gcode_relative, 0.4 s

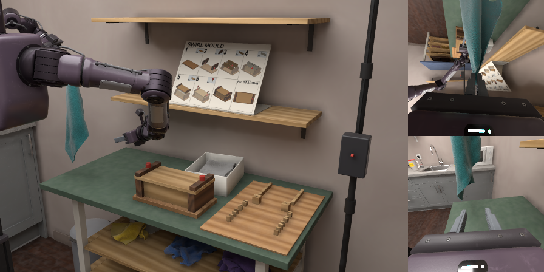R 510 -76 1080, 7 94 -33, 100 -7 2, 43. L 484 172 1404, 22 -76 -61, 97 19 12, 3. Base. Camera -702 -1145 1588, 84 46 -30, 48 -88 0

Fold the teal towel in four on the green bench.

T1 G91 G1 X1.5 Y18.9 Z-4.2 A3.1 B0.4 C2.0 S43.0
T2 G91 G1 X0.0 Y1.6 Z8.3 A-9.4 B-1.8 C-1.0 S0.0
